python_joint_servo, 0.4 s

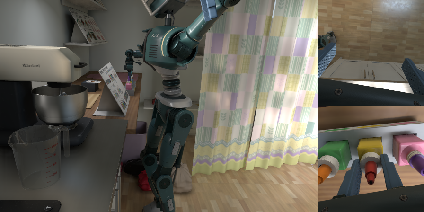R joints 111 140 -111 110 -107 88 163, 102 -596 963, 0 0 -100, 16 99 0, 32. L joints 27 141 -27 80 -63 116 -59, 143 607 1383, -29 13 -95, 42 91 0, 110. Torso joints 495. Base. Camera 533 1240 1321, -34 -89 -30, -94 34 5
right.servo_j([1.931, 2.437, -1.937, 1.916, -1.869, 1.543, 2.840])
right.gripper.move(0.032)
left.servo_j([0.471, 2.463, -0.476, 1.397, -1.105, 2.019, -1.031])
left.gripper.move(0.110)
torso.move(0.495)
base.move(0.000, 0.000, 0.000)

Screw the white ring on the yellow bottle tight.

right.servo_j([1.910, 2.435, -1.939, 1.921, -1.862, 1.518, 2.637])
right.gripper.move(0.042)
left.servo_j([0.473, 2.462, -0.479, 1.401, -1.106, 2.017, -1.029])
torso.move(0.496)
